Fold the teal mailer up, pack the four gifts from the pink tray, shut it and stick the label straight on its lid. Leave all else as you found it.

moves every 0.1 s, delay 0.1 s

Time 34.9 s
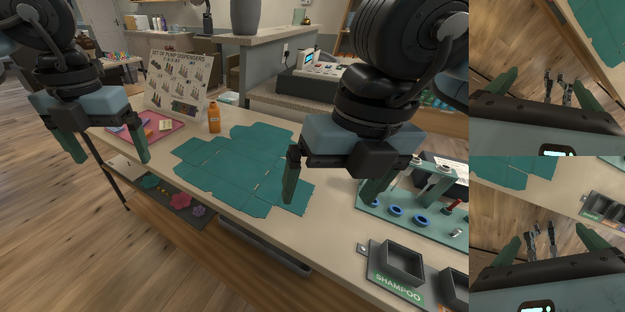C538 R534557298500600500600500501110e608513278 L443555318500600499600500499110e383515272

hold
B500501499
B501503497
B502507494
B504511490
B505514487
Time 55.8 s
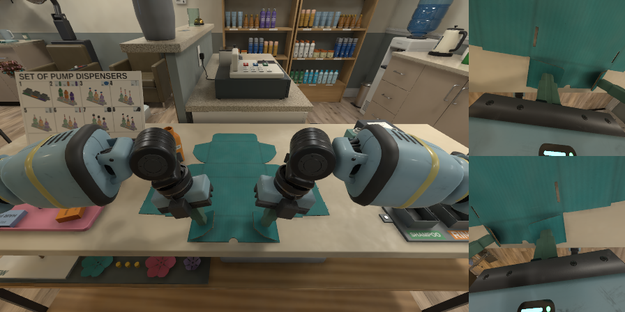C538 R517598314474597500597526500000e604549287 L480598314526597500597474500000e393549287

R509472499 L491472499500500506500
R503491500500500498500 L497491500
hold
R500500500
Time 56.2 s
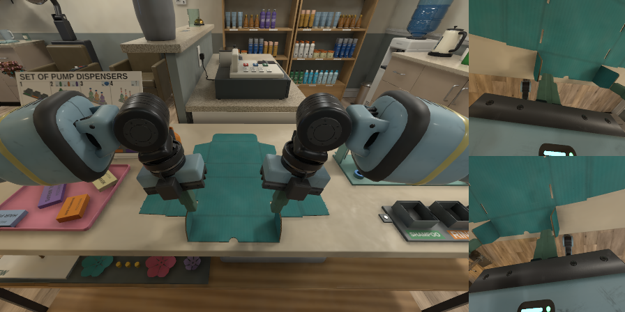C538 R521586314482598500598518500000e603542288 L476586314518598500598482499000e394542287

hold
hold
hold
R517499516503500499500e508495495 L482499515503499502500
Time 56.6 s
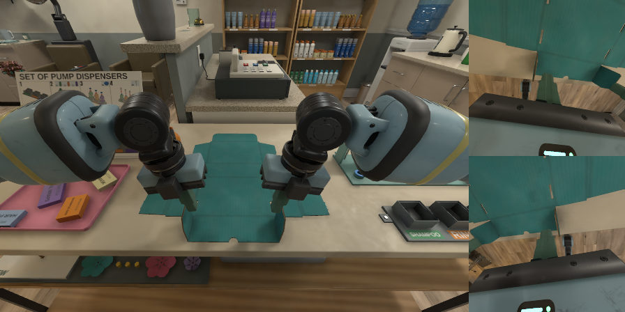C538 R521586314482598500598518500000e603541288 L477586314518598500598482499000e394542287

R533497531506501497500 L465497529506499503500
R537497538508501497500 L460497536508499503500e482495488
R533500540510501496500 L463500539510499504500e486495490
R526505544510501495500 L472504543510499505500
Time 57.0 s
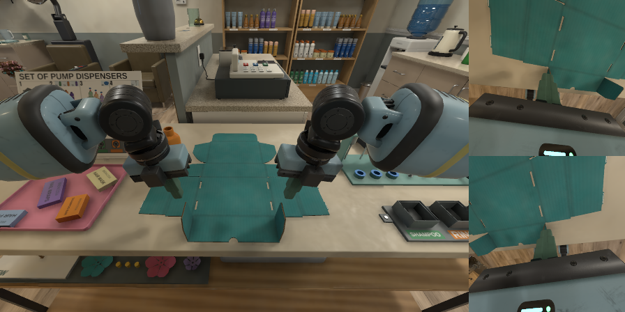C538 R532585325486599508599514501000e608540285 L465585324515599508599485499000e388540284

R519508548510501496500 L479507548510499505500
R514511549510501496500 L485511550510499505500
R512512550511501495500e487502508 L488513551511499504500
R510513550511501496500e484502510 L490514550511500504500
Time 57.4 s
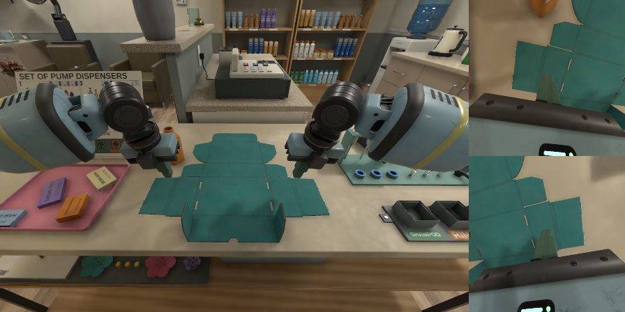C538 R541588345492597522600508501000e607541286 L455588344508597522600492499000e389541284

R509516548511501496500 L491516547511500504500
R508528538510501496500 L493527538510499504500e513511508
R505535526508501497500 L496535527508499503500
R502527514505500498500 L498528514505500502500
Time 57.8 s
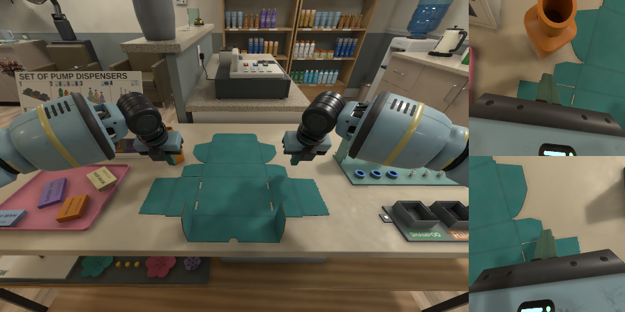C538 R546597365499593536600501500000e601544289 L451596364502593537600498499000e395545288

R499515504 L500515504
R499509500 L501508500
R499508499 L501508499
hold
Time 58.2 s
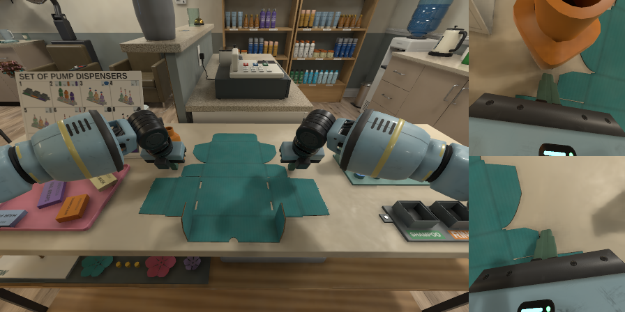C538 R546605368500591541600499500000e599549290 L450605368500591541600500499000e397550289

R500504500
hold
hold
R494504499 L508503501
R489503499 L514503502
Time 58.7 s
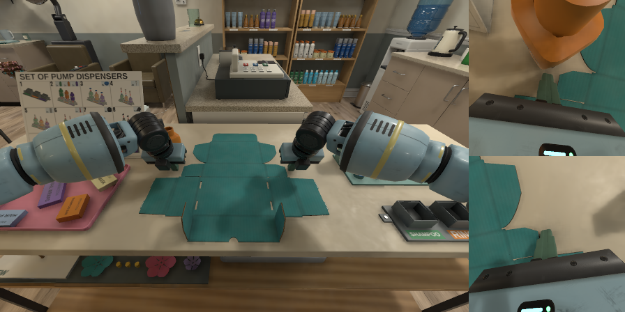C538 R546605368500591541600499500000e599549290 L450605368500591541600500499000e397550289

R487503499 L515502502
R490501500 L510500501
R492493500 L505492501
R490483500e498489501 L507482501500500499500
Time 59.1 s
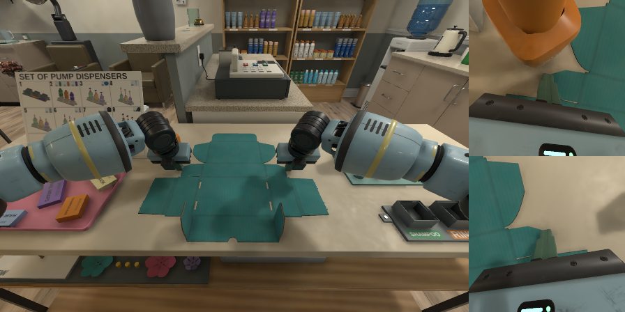C538 R543605368502591540600498500000e597549291 L453605368499591541600501500000e399550290

R487475499e495485503 L513476500e506486503
R486478498 L515478498
R495493499 L505493499
R506511499 L493511499
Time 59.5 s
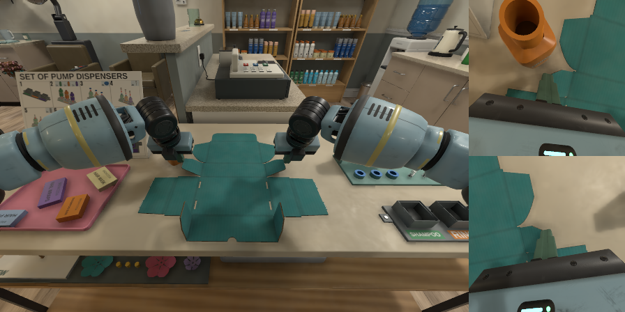C538 R541596368501591541600499500000e595544292 L456596368499591541600501500000e401545291

R510522500 L490523500
R507524500500500501500 L493524500
R501516500 L499516500
R496505500500500502500 L503504500500500498500
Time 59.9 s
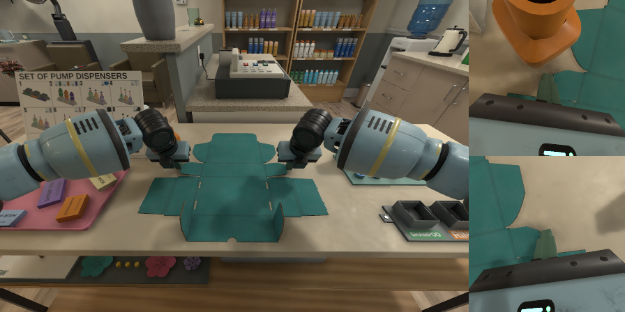C538 R544605368500591540600500500000e598548291 L453605368500591541600500500000e399549290

R493494500500500508500 L506494500500500492500
R492487500500500515500 L507487500500500486500
R489482500500500518500e514501492 L510482500500500482500
R486481499500500519500e512502493 L514481499500500481500
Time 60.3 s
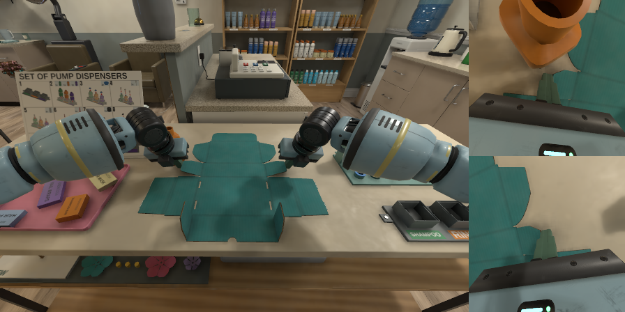C538 R541601368484590540598518500000e602550289 L456600368516590541598482500000e395551288

R480484500500500519500e508504495 L519484500500501481500
R477488500500500517500 L523488500500501483500
R476492501 L524492501e506499504
R476495500501500500500 L525495500500500500500e515495509
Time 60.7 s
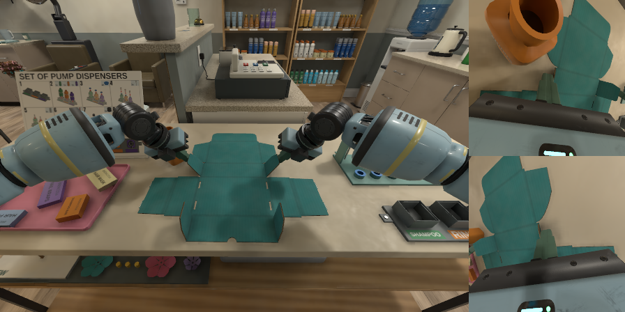C538 R533595368465584540592539500000e604551287 L464595368536584540592461499000e393553286

R475499500501500494500 L525499500500500506500e521492512
R476503500500500491500 L524503500500500508500e524495512
R478509501499500491500 L522509500500499508500e525496512
R480513501500500493500 L521513501500499507500e523500509
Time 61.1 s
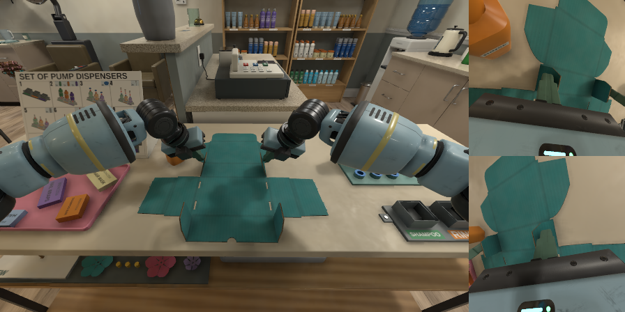C538 R521596368474588540596529500000e592549293 L476596368527587540595470500000e404550292

R484518500 L517517500e518504507
R488519500500500499500 L512519500e510507503
R493516500 L506516500e505509501
R497509500 L502509500
